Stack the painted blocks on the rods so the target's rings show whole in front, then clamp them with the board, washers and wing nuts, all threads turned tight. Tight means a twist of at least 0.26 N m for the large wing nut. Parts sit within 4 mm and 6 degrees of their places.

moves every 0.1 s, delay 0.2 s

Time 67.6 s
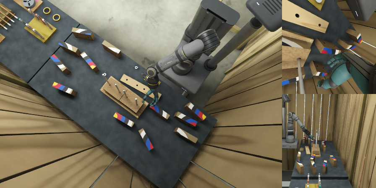C578 R510775292440545434578551464054t512506605i518573605m503572605e579696354

R519473469497534474500
R518474471497533475500
R518473473497532476500e532515492
R518474475497531476500e529516491
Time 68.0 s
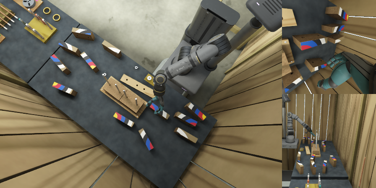C578 R515768284434559453572531438054t512506605i518573605m503572605e591701352

R519473477497531475500
R520473479497531475500
R521472480497531474500
R521471482497532474500
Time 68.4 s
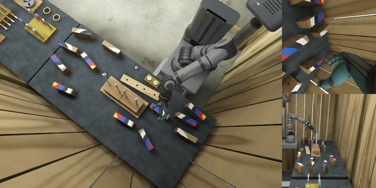C578 R521760278439574472554513417054t512506605i518573605m503572605e600705349

R523470483496532474500
R524469485496533474500
R526467486496534475500
R528466489496536475500
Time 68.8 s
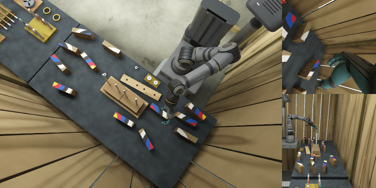C578 R529751273455588488524499403054t512506605i518573605m503572605e606711346

R530465492497537476500e518524484
R533465495497538476500
R537463499497540477500
R539463501497540479500
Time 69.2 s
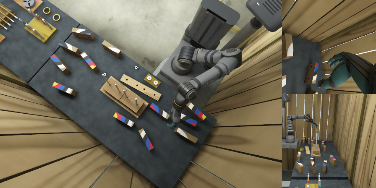C578 R539741270476597498485494401054t512506605i518573605m503572605e612718341

R536467504498536483500
R529473504498529487500
R518483504499519492500
R509491502499510495500
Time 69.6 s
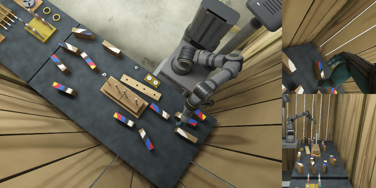C578 R552730271496600501448498415054t512506605i518573605m503572605e615724338

hold
hold
hold
hold
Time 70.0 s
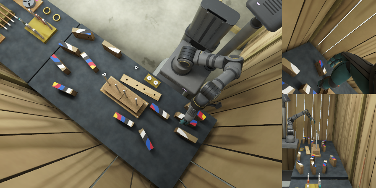C578 R554728271500600500440500420054t512506605i518573605m503572605e616724338

B499497500
B498487500
B495472500
B493457499
B490446499
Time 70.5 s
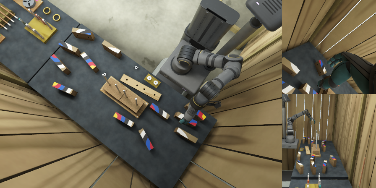C578 R550728276500600500441500420054t512506605i518573605m503572605e612724341

R498499501 B489439499
B489436500
B489437500
B490442500
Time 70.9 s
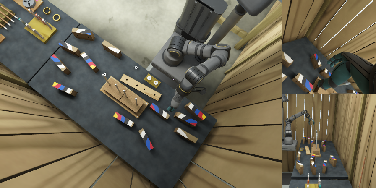C578 R535728292500600500440500420054t512506605i518573605m503572605e596724358

B492452499
B494465499
B496480500
hold
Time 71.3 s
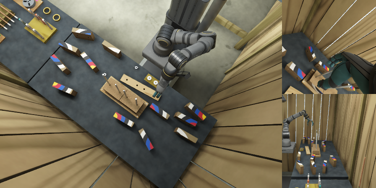C578 R519728307500600500440500420054t512506605i518573605m503572605e582724373

hold
hold
hold
hold
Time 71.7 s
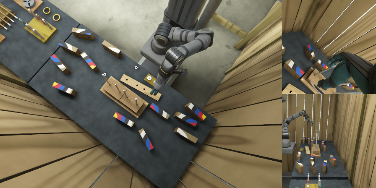C578 R520728307500600500440500420054t512506605i518573605m503572605e581724374

hold
hold
R494509491497498497500
R489520480493496494500
R482535465488494489500
